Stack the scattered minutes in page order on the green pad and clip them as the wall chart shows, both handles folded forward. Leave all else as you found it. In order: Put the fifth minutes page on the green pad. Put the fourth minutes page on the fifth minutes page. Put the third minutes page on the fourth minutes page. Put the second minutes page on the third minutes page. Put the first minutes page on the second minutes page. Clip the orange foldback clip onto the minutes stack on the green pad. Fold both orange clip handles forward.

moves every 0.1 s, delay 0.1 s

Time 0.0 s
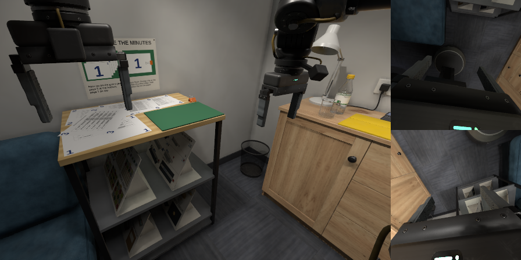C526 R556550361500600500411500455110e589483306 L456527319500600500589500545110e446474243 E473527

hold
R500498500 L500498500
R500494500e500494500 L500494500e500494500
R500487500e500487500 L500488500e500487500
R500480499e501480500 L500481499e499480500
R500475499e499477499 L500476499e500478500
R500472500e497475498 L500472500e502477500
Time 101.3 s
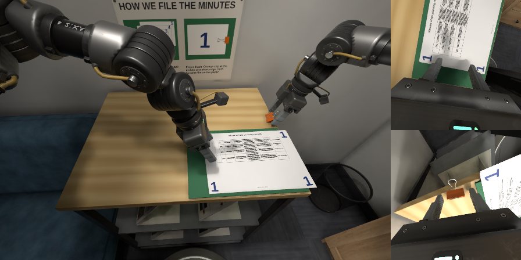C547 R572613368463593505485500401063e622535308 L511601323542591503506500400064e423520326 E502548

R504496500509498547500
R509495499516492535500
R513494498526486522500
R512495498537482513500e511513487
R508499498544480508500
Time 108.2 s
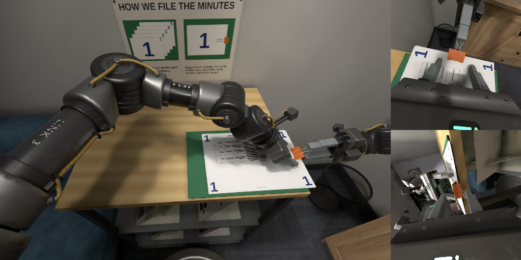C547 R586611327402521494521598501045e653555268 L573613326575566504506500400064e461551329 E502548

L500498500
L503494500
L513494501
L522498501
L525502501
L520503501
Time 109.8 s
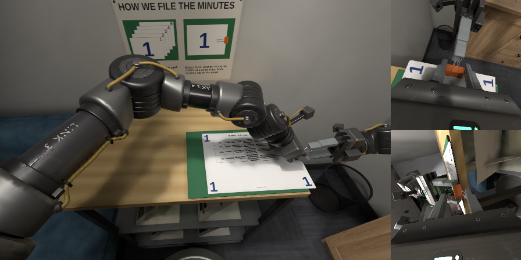C547 R586611327402521494521598501045e653555268 L583612327574567504506500400040e471551326 E502548

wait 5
R510498500500500500505 L500497500
R519495501 L500494500
R522490501500500504500 L499488500
R515485501499499509460 L497482499
R506477500499499512460 L495475499
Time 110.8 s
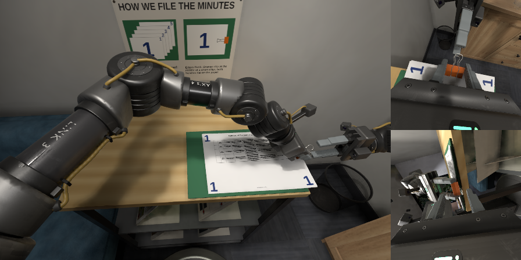C547 R592608328402518494518598501050e654555267 L583609327574567504506500400040e471549326 E502548

R498470501499500513460 L494471500
R494469499500500511468 L493473500
R494476499500500508500 L493477499
R494486499500500505500 L495487499
R495495500
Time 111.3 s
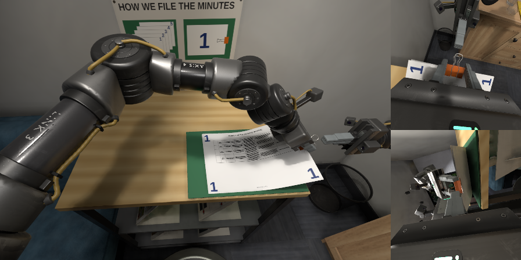C547 R591596328400501494501600501000e655561262 L580597327574567504506500400040e467542327 E502548

R497499500
hold
hold
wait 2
R492500500
R484500499
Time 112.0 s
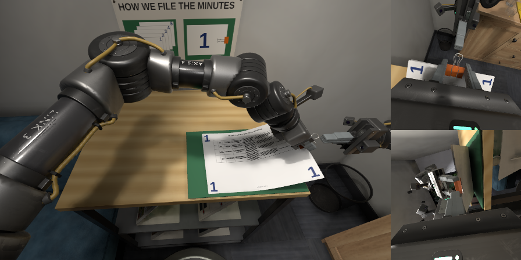C547 R590595328400500494500600500000e655562261 L580597327574567504506500400040e467541326 E502548

R478500498
R479501498500500500520
R485502499
R492503500500500500540
R497504500500500499537
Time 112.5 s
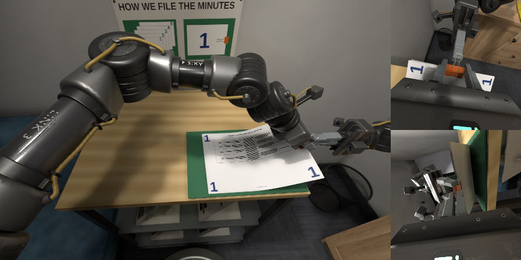C547 R582596327400500494500600500012e655563263 L580597327574567504506500400040e467541326 E502548

R497506500500500499540
R495506500500500500527
R491507499
R484506499
R476504498
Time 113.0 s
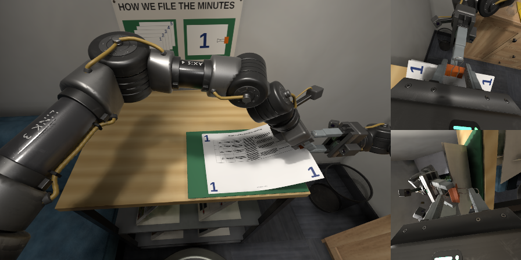C547 R579599327400500494500600500061e654564264 L580597327574567504506500400040e467541326 E502548

R470502498
R470501498
R481500499
R493500499
hold
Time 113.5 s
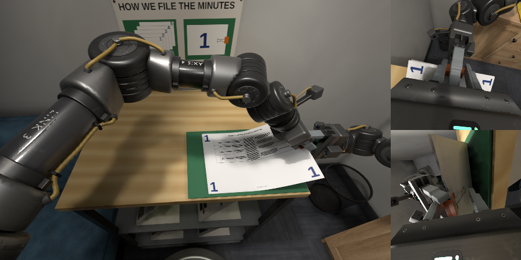C547 R568600326400500494500600500061e653565267 L580597327574567504506500400040e467541326 E502548

hold
hold
hold
hold
hold
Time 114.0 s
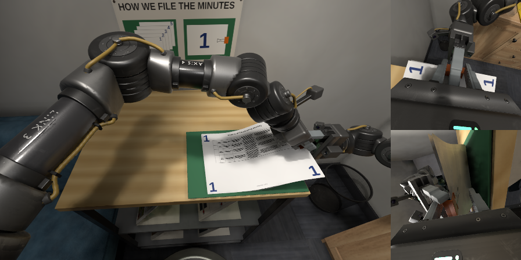C547 R568600326400500494500600500061e653565267 L580597327574567504506500400040e467541326 E502548

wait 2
R516499501
R534499502
R547500503
R550500503 L501501500
R552497503 L501508500e501503500
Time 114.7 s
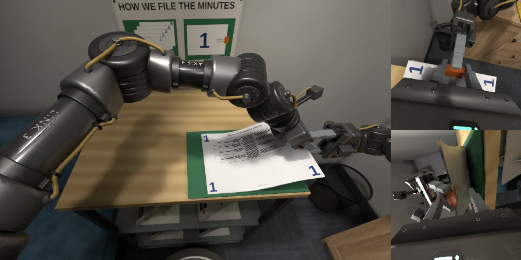C547 R578599327400500494500600500061e654564264 L580597327574567504506500400040e467541326 E502548

R555494503 L501517500e503510500
R552490503 L499524500e501514501
R544488502 L496526500
R527490502 L491522499
R511495501 L487518499
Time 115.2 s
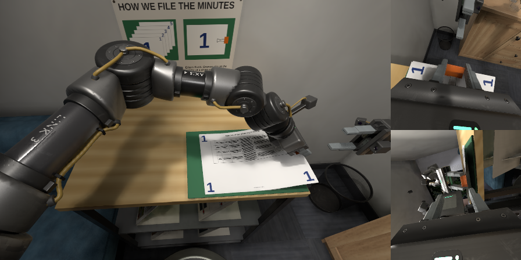C547 R603596329400500494500600500061e655563262 L580605327574567504506500400040e467546327 E502548

R500498500500500500500 L485512499
L486508499
L490505499
L494504499500500500522
hold
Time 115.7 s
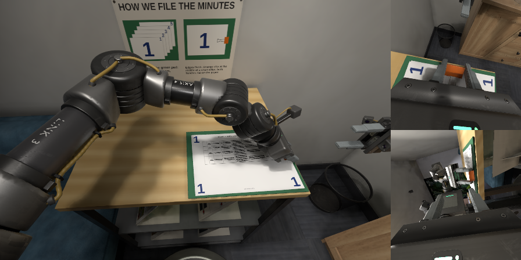C547 R606595329400500494500600500061e655562262 L574611326574567504506500400040e462550329 E502548

L498501500
hold
hold
hold
hold
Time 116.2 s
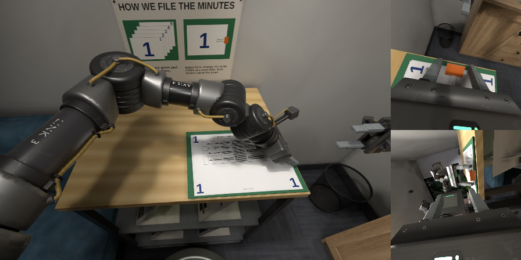C547 R606595329400500494500600500061e655562262 L573612326574567504506500400062e461551329 E502548

hold
hold
hold
hold
hold
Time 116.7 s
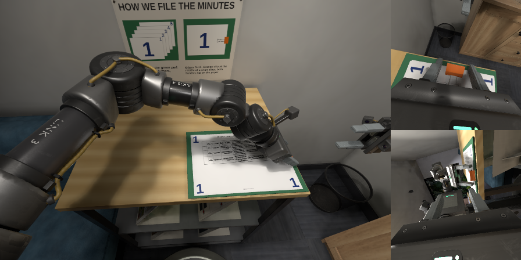C547 R606595329400500494500600500061e655562262 L573612326574567504506500400062e461551329 E502548

hold
hold
hold
hold
hold
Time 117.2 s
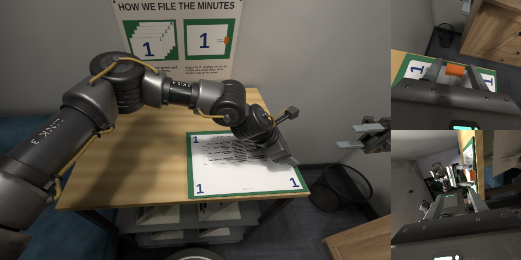C547 R606595329400500494500600500061e655562262 L573612326574567504506500400062e461551329 E502548

hold
hold
hold
hold
hold
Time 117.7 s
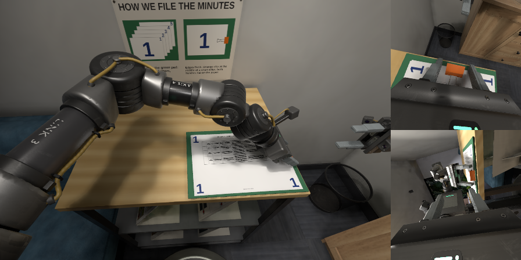C547 R606595329400500494500600500061e655562262 L573612326574567504506500400062e461551329 E502548

hold
hold
hold
hold
hold
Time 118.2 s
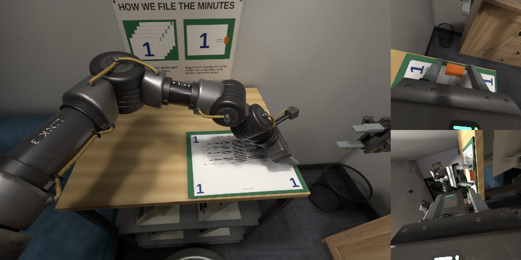C547 R606595329400500494500600500061e655562262 L573612326574567504506500400062e461551329 E502548

hold
hold
hold
hold
hold
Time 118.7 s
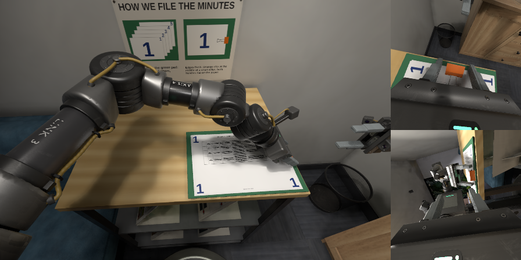C547 R606595329400500494500600500061e655562262 L573612326574567504506500400062e461551329 E502548

hold
hold
hold
hold
hold
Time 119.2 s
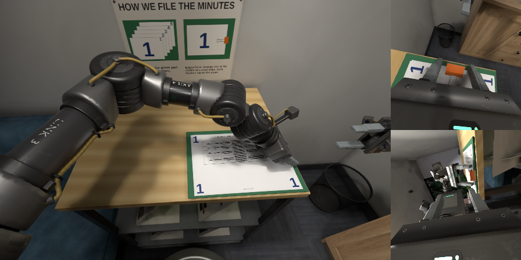C547 R606595329400500494500600500061e655562262 L573612326574567504506500400062e461551329 E502548

hold
hold
hold
hold
hold
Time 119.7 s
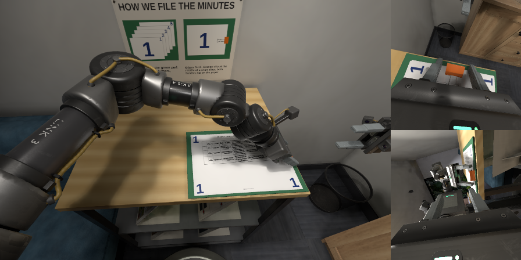C547 R606595329400500494500600500061e655562262 L573612326574567504506500400062e461551329 E502548

hold
hold
hold
hold
hold
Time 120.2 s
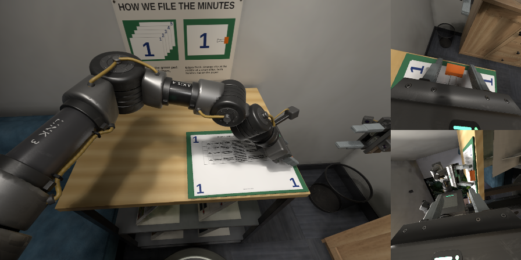C547 R606595329400500494500600500061e655562262 L573612326574567504506500400062e461551329 E502548

hold
hold
hold
hold
hold
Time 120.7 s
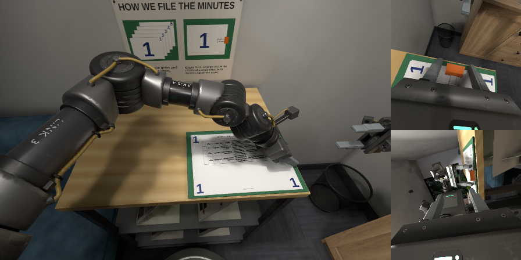C547 R606595329400500494500600500061e655562262 L573612326574567504506500400062e461551329 E502548

L489484499
L478470499e479474504
L468463498
L463467497
L460469497
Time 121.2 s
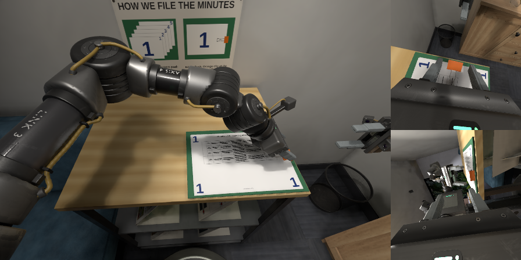C547 R606595329400500494500600500061e655562261 L566602326574567505506500400062e454543330 E502548

L459472498
L459473498
L458473497e458477497
L458472497
L460474497
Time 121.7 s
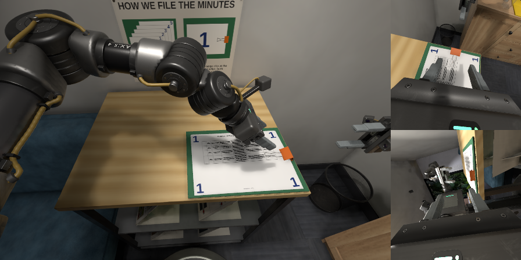C547 R606595329400500494500600500061e655562261 L547588325574567505506500400062e434533331 E502548

L474483498
hold
hold
hold
hold
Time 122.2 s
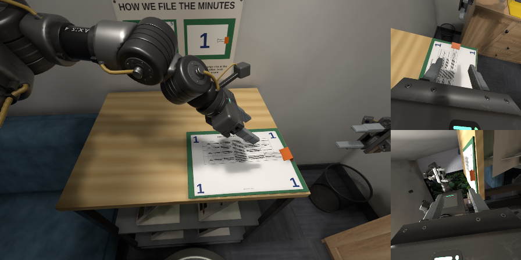C547 R606595329400500494500600500061e655562262 L536582324574567504506500400062e423528329 E502548

hold
hold
hold
hold
hold
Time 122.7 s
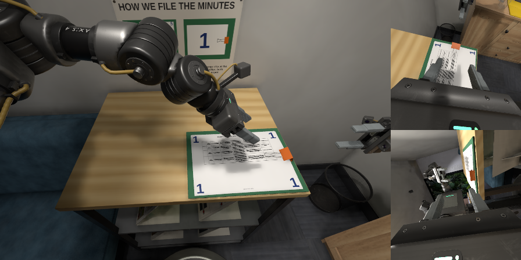C547 R606595329400500494500600500061e655562262 L536582324574567504506500400062e423528329 E502548

hold
hold
hold
hold
hold
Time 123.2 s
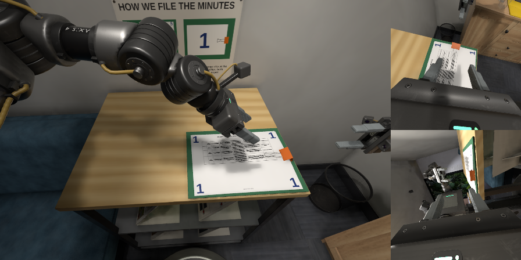C547 R606595329400500494500600500061e655562262 L536582324574567504506500400062e423528329 E502548

hold
hold
hold
hold
hold
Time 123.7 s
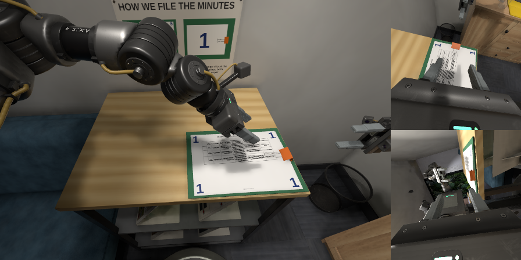C547 R606595329400500494500600500061e655562262 L536582324574567504506500400062e423528329 E502548

done
